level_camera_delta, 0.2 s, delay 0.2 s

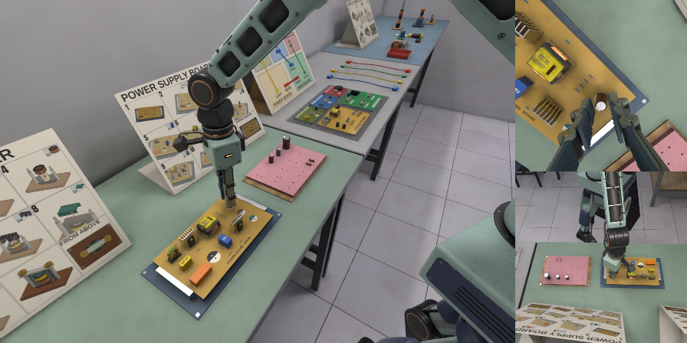R -89 468 484, 0 100 0, -43 0 90, 23. Base. Camera 528, -2 63 78, 100 3 0

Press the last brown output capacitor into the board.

R516455526500504500503 B500500500
